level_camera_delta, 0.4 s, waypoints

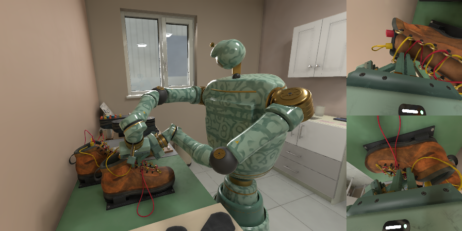R -169 339 602, -13 90 41, -95 0 -31, 14. L -177 340 639, -81 42 -42, 40 91 13, 4. Base. Camera 1280, -1 22 97, 100 3 0

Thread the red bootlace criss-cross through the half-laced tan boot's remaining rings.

R500501501500500500486 L500500498500501501496 B500500500
